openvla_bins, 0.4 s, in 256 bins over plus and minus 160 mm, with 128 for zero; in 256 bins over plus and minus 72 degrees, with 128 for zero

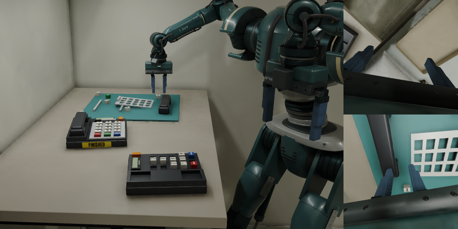R -54 -103 1657, 0 95 30, -100 2 -8, 34. L 232 19 771, -1 95 32, 53 27 -80, 110. Base. Camera 497, 1 -95 -32

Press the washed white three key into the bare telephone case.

124 122 188 129 136 130 78 128 128 128 128 128 128 255 128 128 128
